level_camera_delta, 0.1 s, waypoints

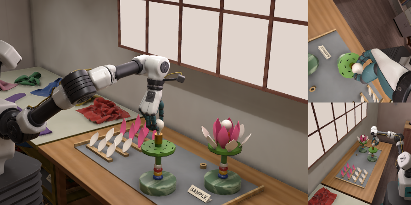R 22 631 1562, 21 91 35, -46 41 -79, 33, tips 14 21 124, 23 69 125, 6 69 126, -10 43 56, -22 42 51. Base. Camera 915, 0 33 94, 100 -1 0

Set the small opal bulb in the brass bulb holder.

R500500500500500500486t500503500i500499500m500499500r500500500l501499501 B500499500
